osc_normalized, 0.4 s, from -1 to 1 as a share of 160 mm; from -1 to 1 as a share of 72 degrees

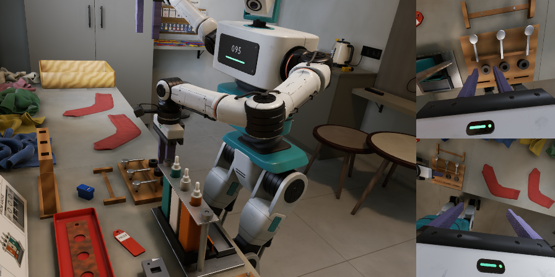R 330 -283 1194, 0 0 -100, 0 -100 0, 128. L 413 72 838, 0 -1 -100, -12 -99 1, 44. Base. Camera 844 889 1362, -53 -75 -40, -84 53 10

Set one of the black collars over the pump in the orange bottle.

[0.000, 0.000, 0.000, 0.000, 0.000, 0.000, -1.00, -0.015, -0.001, -0.153, 0.000, 0.000, 0.000, 0.31, 0.000, 0.000, 0.000]
